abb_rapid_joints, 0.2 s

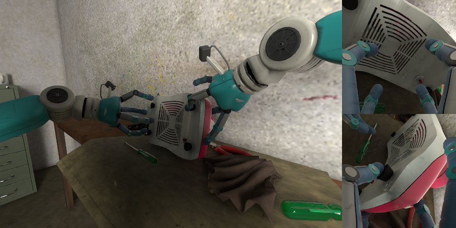R joints 91 0 -70 60 82 -33 102, 483 290 161, 18 82 -54, 92 -33 -20, 55, tips 0 -35 123, 75 0 122, 0 34 123, -78 0 121. L joints -18 48 24 119 99 -35 134, 434 442 128, 88 -43 -21, 16 -13 98, 82, tips 0 52 123, 44 0 123, 0 -44 123, -45 0 123. Torso joints 312. Head 44 12. Camera 145 65 234, 70 68 -21, 69 -72 0
T_ROB_R: MoveAbsJ [91.3,0.1,-69.5,59.9,81.8,-32.6,101.5], vmax, fine, tool0;
T_ROB_R: g_MoveTo 54.9;
T_ROB_R: Set_thumb [0.0,-34.7,123.0];
T_ROB_R: Set_index [75.4,0.0,122.0];
T_ROB_R: Set_middle [0.0,33.6,123.0];
T_ROB_R: Set_ring [-78.4,0.0,120.5];
T_ROB_L: MoveAbsJ [-17.5,47.9,24.2,118.5,98.9,-35.5,133.8], vmax, fine, tool0;
T_ROB_L: g_MoveTo 81.8;
T_ROB_L: Set_thumb [0.0,51.5,123.4];
T_ROB_L: Set_index [43.6,0.0,123.1];
T_ROB_L: Set_middle [0.0,-43.7,123.1];
T_ROB_L: Set_ring [-44.8,0.0,123.2];
Set_torso [312.0];
Set_head [44.0,12.1];

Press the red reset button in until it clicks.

T_ROB_R: MoveAbsJ [91.1,0.1,-69.4,59.7,81.9,-32.4,101.3], vmax, fine, tool0;
T_ROB_R: g_MoveTo 39.8;
T_ROB_R: Set_thumb [0.0,-14.6,115.8];
T_ROB_R: Set_index [75.3,0.0,122.1];
T_ROB_R: Set_middle [0.0,7.6,113.0];
T_ROB_R: Set_ring [-75.9,0.0,121.7];
T_ROB_L: MoveAbsJ [-17.1,48.9,24.2,117.8,97.1,-34.3,136.3], vmax, fine, tool0;
T_ROB_L: g_MoveTo 65.0;
T_ROB_L: Set_thumb [0.0,43.6,123.4];
T_ROB_L: Set_index [31.8,0.0,123.1];
T_ROB_L: Set_middle [0.0,-31.8,123.1];
T_ROB_L: Set_ring [-32.8,0.0,123.2];
Set_head [43.9,12.2];
